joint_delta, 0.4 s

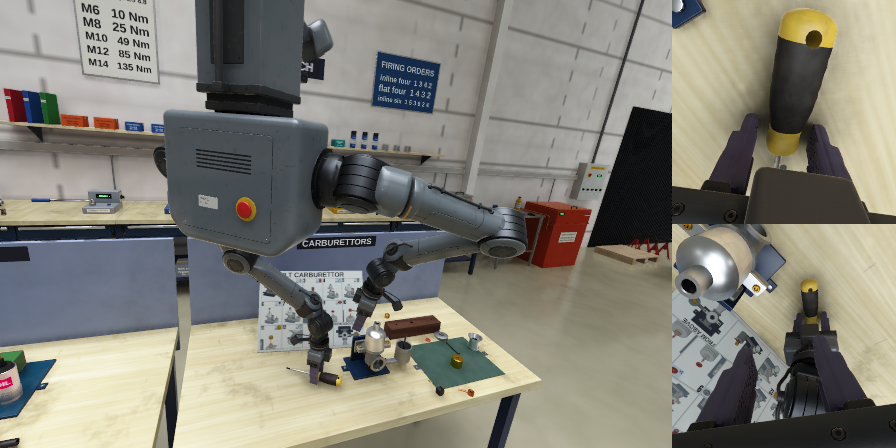R joints 62 66 -109 127 -39 -30 35, 295 -215 265, 15 26 -95, -98 -11 -18, 50. L joints 24 -9 -79 41 -34 -49 21, 274 -89 14, 1 -1 -100, -100 -8 -1, 46. Torso joints 760. Base. Camera -579 -428 841, 90 33 -27, 37 -93 9

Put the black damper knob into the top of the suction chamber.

R478551476403604558465497 L500511506527487485511500 B500500500
